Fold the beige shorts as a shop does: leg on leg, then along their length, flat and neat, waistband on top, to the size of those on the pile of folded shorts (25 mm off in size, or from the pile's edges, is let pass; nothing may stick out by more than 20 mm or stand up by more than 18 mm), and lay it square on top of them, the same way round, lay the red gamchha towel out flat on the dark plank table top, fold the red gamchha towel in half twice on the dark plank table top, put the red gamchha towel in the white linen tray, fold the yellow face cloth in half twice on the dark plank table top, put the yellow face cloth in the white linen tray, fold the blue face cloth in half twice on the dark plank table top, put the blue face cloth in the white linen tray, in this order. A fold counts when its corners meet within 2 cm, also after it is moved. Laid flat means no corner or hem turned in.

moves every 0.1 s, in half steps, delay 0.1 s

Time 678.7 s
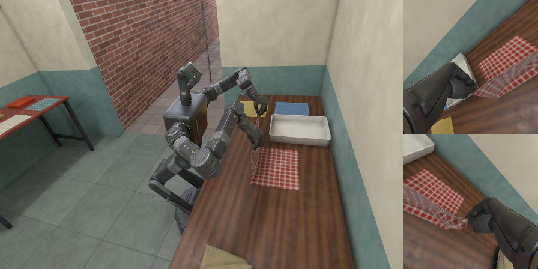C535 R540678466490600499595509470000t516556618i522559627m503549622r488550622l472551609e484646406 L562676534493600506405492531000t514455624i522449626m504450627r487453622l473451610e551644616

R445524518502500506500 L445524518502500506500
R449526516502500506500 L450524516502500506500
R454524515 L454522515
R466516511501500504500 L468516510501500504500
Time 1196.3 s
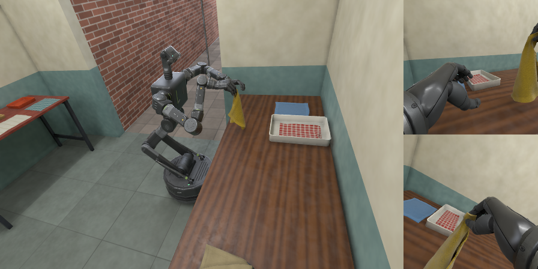C535 R532660587560580502578442475000t519547622i520559627m504551624r488548622l472551609e461687535 L548695661517558420422557525058t515490624i521416625m504417625r487416621l473414609e475674767

hold
hold
hold
hold
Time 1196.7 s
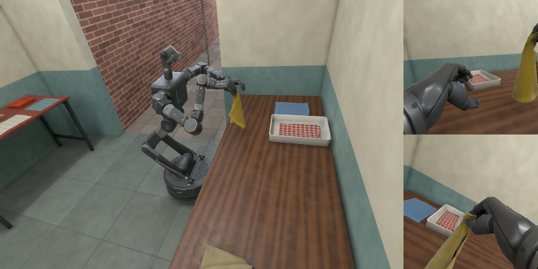C535 R532660587560580502578442475000t519547622i520559627m504551624r488548622l472551609e461687535 L548695661517558420422557525058t515490624i521416625m504417625r487416621l473414609e475674767

hold
hold
hold
hold
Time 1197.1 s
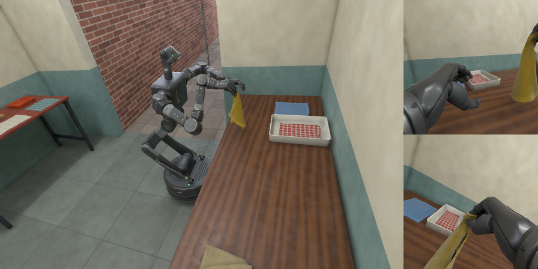C535 R532660587560580502578442475000t519547622i520559627m504551624r488548622l472551609e461687535 L548695661517558420422557525058t515490624i521416625m504417625r487416621l473414609e475674767

hold
hold
hold
R512498504500492500500
R527498510499486503500
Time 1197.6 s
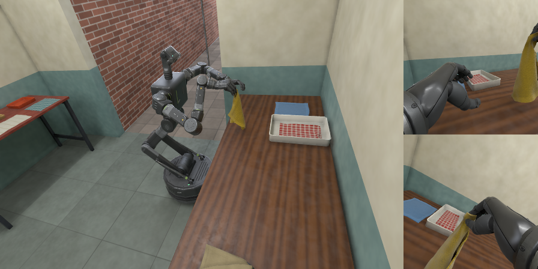C535 R532660587560580502578442475000t519547622i520559627m504551624r488548622l472551609e461687535 L548695661517558420422557525058t515490624i521416625m504417625r487416621l473414609e475674767

R543498515497478503500
R551496521497472503500
R556498522499468503500
R553498520498468501500
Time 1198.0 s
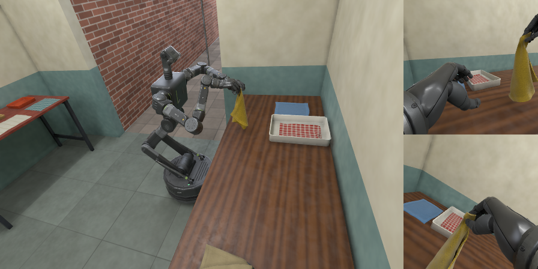C535 R539660590558581509582444486000t519547622i520559627m504551624r488548622l472551609e462686536 L548695661517558420422557525058t515490624i521416625m504417625r487416621l473414609e475674767

R548498518496470501500
R544498517496472501500
R539498515497474503500
R534498514497476503500 L499496498502500499500
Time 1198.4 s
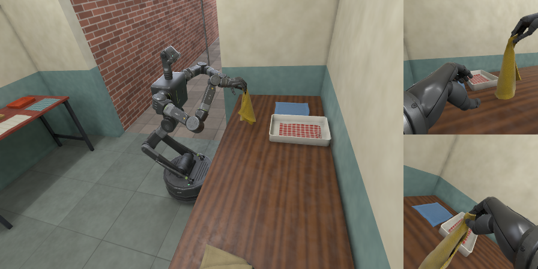C535 R550660594553583518583445505000t519547622i520559627m504551624r488548622l472551609e464685538 L548695661517558420422557525058t515490624i521416625m504417625r487416621l473414609e475674767

R529498511496478501500
R524498509496480501500
R519498506496482501500 L497500497
R516498505496482501500 L497498497502502499500
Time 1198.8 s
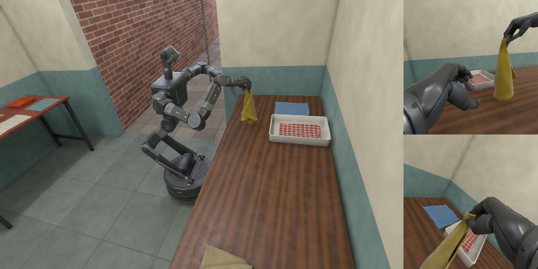C535 R556660597548584524583447519000t519547622i520559627m504551624r488548622l472551609e467683541 L548695661517558421422557526058t515490624i521416625m504417625r487416621l473414609e475673767

R512500504496484501500
R507500502496486501500
R500506500495488504500
R497518497495488504500 L499498496502500499500
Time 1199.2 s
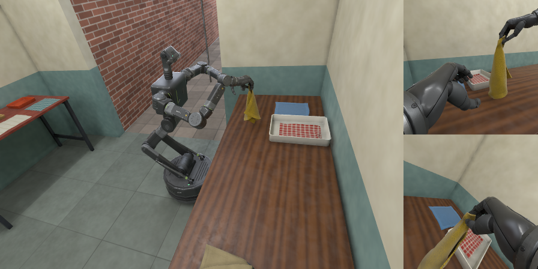C535 R559661599544586527581449530000t519547622i520559627m504551623r488548622l472551609e468681542 L548695661516559421422557527058t515490624i521416625m504417625r487416621l473414609e475673767

R492540494494488502500
R489560491494490502500 L499498496504502499500
R484570490496492501500 L498500494504502501500
R480570492e471538482 L500498494504502501500
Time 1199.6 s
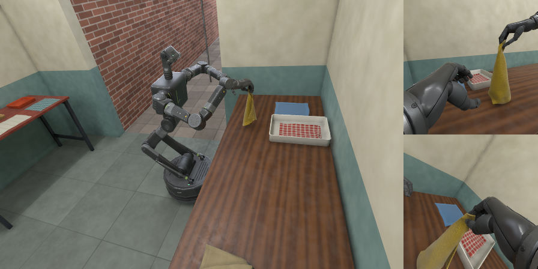C535 R558668598540588526579452538000t519547622i520559627m504551623r488548622l472551609e467684541 L548695660516560421423557528058t515490624i521416625m504417625r487416621l473414609e476672767

R475566489498498501500 L499498492506504500500
R472558486 L499498490508504499500
R470550485 L500500487510506499500
R467546483 L502500487512506498500
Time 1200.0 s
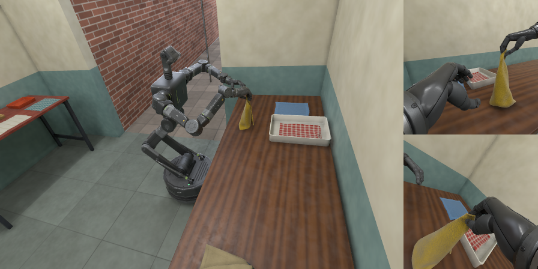C535 R554682596540588526578453540000t519547622i520559627m504551623r488548622l472551609e460691537 L548696659514563424423556532058t515490624i521416625m504417625r487416621l473414609e478668766

R465544482502500499500 L503500484515508499500
R461546479501500497500 L503502484518508498500
R459546478501500497500 L505502484520508498500
R456546476501500497500 L504504482520510498500
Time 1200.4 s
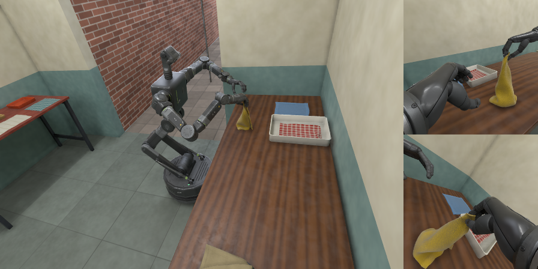C535 R548691593540588526578452540000t519547622i520559627m504551623r488548622l472551609e452698533 L549697657511570429425553541058t515490624i521416625m504417625r487416621l473414609e483660763

R457544478503498497500 L504502482519510500500
R457542478 L504504482519508500500
R460540480501500497500 L504502482518508498500
R462536481501500496500 L504502482518508498500
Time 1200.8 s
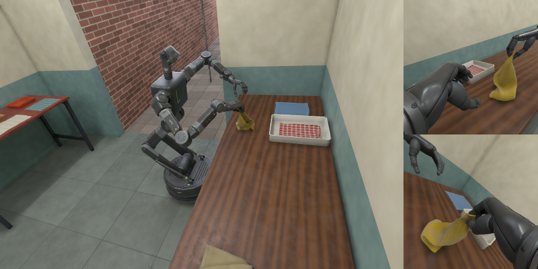C535 R540700589542586528577450540000t519547622i520559627m504551623r488548622l472551609e441704528 L550698654507578438429547552058t515490624i521416625m504417625r487416621l473414609e489648757

R465534484503500495500 L503500482518510498500
R468530485503500495500 L503500482516508499500e518460467
R470528485503500495500 L503502484516508499500e516472472
R467528483503500495500 L503504484516508499500e518478471
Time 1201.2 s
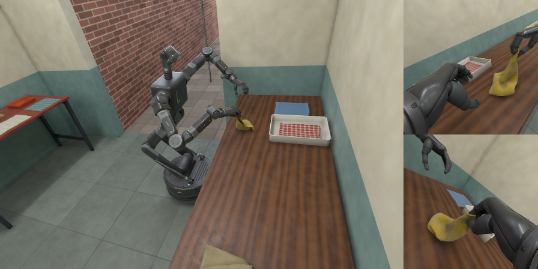C535 R533707585545585529576447539000t519547622i520559627m504551623r488548622l472551609e431708525 L551699651505585448433541561058t515490624i521416625m504417625r487416621l473414609e493638750

R465530482504500494500 L504502480521510499500e520470464
R460534482504500492500 L503504478521510499500e522470457
R457536478504500492500 L505504477523510499500e520466453
R455534477504500492500 L505504477523510499500e520468451
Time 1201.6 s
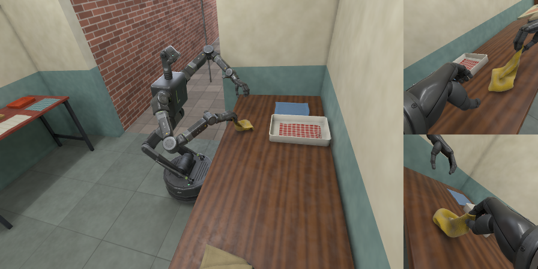C535 R527714582548582530573443537000t519547622i520559627m504551623r488548622l472551609e420709523 L552700647502591459437533570058t515490624i521416625m504417625r487416621l473414609e497633743

R455532479504500492500 L505502477522510497500e517468450
R457532478504500492500 L503504478520510498500e517472450
R455532479506498492500 L504504480521512499500
R455528479506498492500 L504504480521512499500
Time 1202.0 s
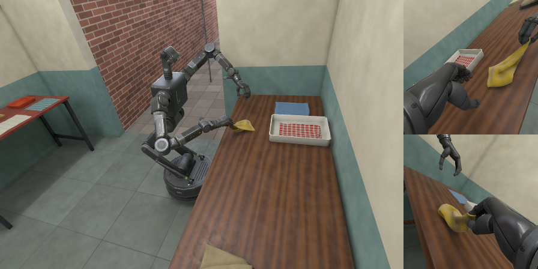C535 R519721578552579533570438536000t519547622i520559627m504551623r488548622l472551609e407708520 L554702643501596473443522579058t515490624i521416625m504417625r487416621l473414609e501627734

R456528481504500492500 L504506482520510498500
R458526480504500492500e458462482 L504504482520508498500
R460526480502500493500e450498502 L504502482518508498500
R460526480502500493500e438540529 L504504482518510498500
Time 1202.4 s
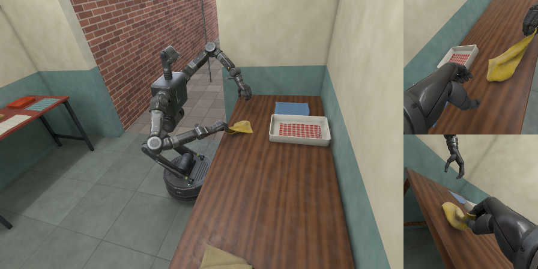C535 R510726574557574536566433534000t519547622i520559627m504551623r488548622l472551609e397700516 L555703640500599487449511585058t515490624i521416625m504417625r487416621l473414609e503623724

R463520485504500492500e437558544 L503504484516510499500
R468514485e449548542 L503502489515508499500
R480508490501500496500e467528528 L502500493
Re485514513
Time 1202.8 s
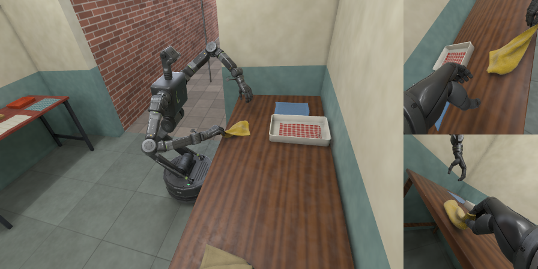C535 R503730570560571537564430532000t519547622i520559627m504551623r488548622l472551609e386708522 L556704637500600498454501589058t515490624i521416625m504417625r487416621l473414609e505622716

R498498501
hold
hold
hold
hold
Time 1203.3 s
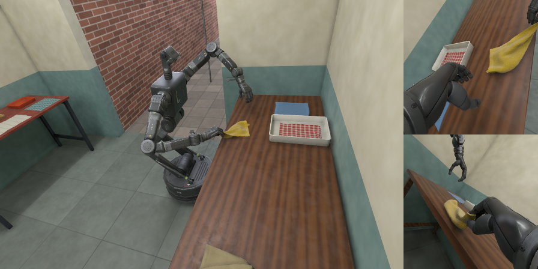C535 R502731569560571537563429532000t519547622i520559627m504551623r488548622l472551609e384710524 L556705637500600500455500589058t515490624i521416625m504417625r487416621l473414609e506621715

R499498503
R499498504 L501498504
hold
hold
hold
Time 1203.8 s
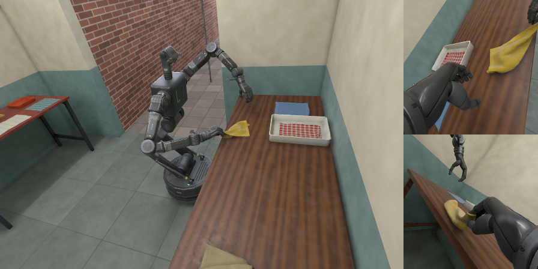C535 R502731570560571537563429532000t519547622i520559627m504551623r488548622l472551609e384710524 L556705637500600500454500589058t515490624i521416625m504417625r487416621l473414609e506622715

L493496504493500498500
L488492508484500495500t500498500i500501500r500501500l500501500
L483488512472498492500t500499500m500501500
L479486513463498491500r500502500l499502500
L479486513461496490500t500495500i500503500m500502500
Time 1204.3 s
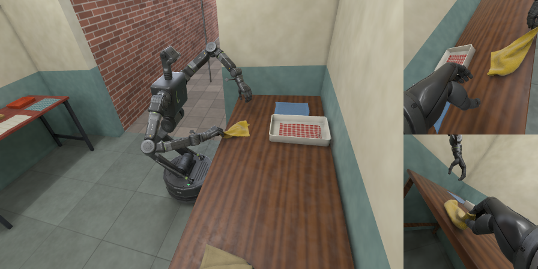C535 R502731569560571537563429532000t519547622i520559627m504551623r488548622l472551609e384710524 L555704637503599490454510588057t515489624i521417625m504417625r487416621l473414609e504623722

L481488513463494489500t500498500m500502500r500502500l500502500
L483492512467494490500t500495500i500503500l500501500
R500498500 L484494509472494492500t500501500i499500500r500502500l500501500
L487494506476492491500t500501500i500501500m500501500l500501500
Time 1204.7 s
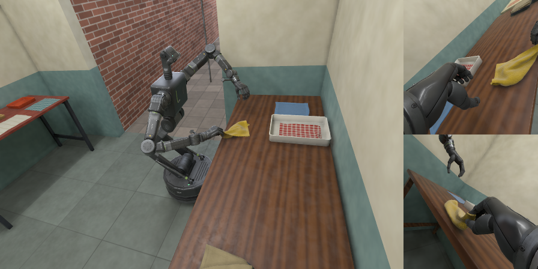C535 R502731570560571537563429532000t519547622i520559627m504551623r488548622l472551609e384710524 L551701639511593466453535581051t515486624i521420625m504419626r487419621l473417609e501631736

L489494506477490493500t500501500i500500501l500502500e490530533
L491496505481490494500t500495500i500502500m500501500l500501500e492532528
L493500504484490495500t500498500m500502500r500501500l500501500e494530525
L492498503485490494500t500496500i500503500
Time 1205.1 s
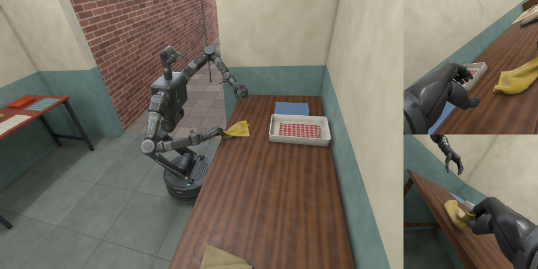C535 R502731570560571537563429532000t519547622i520559627m504551623r488548622l472551609e385710524 L549700640518586453450549572050t515485624i521420626m504420626r487420621l473418609e499637743

L494498502488490496500t500501500i500501500m500501500r500502500l500501500
L496498501491490499500t500501500m500501500l500501500
L497500499494490500500t500501500l500501500e502502499
L497500491498488501500
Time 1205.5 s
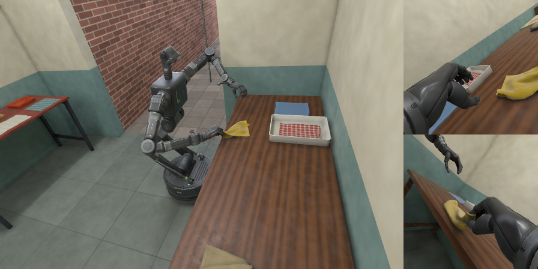C535 R502731570560571537563429532000t519547622i520559627m504551623r488548622l472551609e385710523 L549700640524581447447556563046t515484624i521423625m504422626r487422621l473419609e498639745

L496502480503486503500r500501500l500501500e515474468
L494504462508482504500m500501500e525456437
L494508445510476505500l500501500e534446411
L493512429516474503500t500495500i500503500m500502500e540442377
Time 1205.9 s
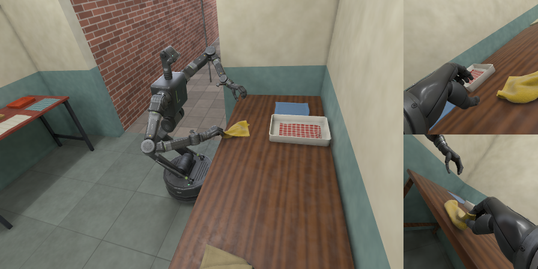C535 R502731570560571537563429532000t519547622i520559627m504551623r488548622l472551609e385710524 L548700636527582450440555558046t515484624i521423625m504422626r487422621l473420609e501635739

L493514420518472503500t500499500i500501500m500501500r500501500l500501500e538456367
L491518416520474502500e534476369
L491518416518476503500t500501500e528492375
L493520420517482501500e525512391
